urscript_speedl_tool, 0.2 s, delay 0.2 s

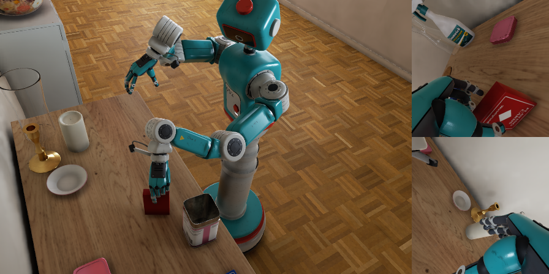R -134 521 718, 0 100 0, -88 0 -48, 63, tips 10 -8 81, 14 69 82, 3 70 83, -8 70 80, -19 69 68. L -80 674 484, 0 100 0, -3 0 100, 26, tips 10 -6 82, 10 -56 83, 4 -29 49, -7 -27 43, -14 -25 39. Camera 763, 5 70 72, 100 -7 0

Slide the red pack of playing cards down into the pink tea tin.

speedl(in_tool([0.000, 0.000, 0.000, 0.00, 0.00, 0.00]), a=5) # right
rq_move(0) # right
set_thumb([0.000, 0.000, 0.000]) # right
set_index([0.000, 0.000, 0.000]) # right
set_middle([0.000, 0.000, 0.000]) # right
set_ring([0.000, 0.000, 0.000]) # right
set_little([0.000, 0.000, 0.000]) # right
speedl(in_tool([0.000, 0.000, 0.000, 0.00, 0.00, 0.00]), a=5) # left
rq_move(210) # left
set_thumb([0.001, -0.030, -0.003]) # left
set_index([0.004, 0.035, -0.002]) # left
set_middle([0.000, 0.000, 0.000]) # left
set_ring([0.000, 0.002, -0.008]) # left
set_little([0.000, 0.000, 0.000]) # left
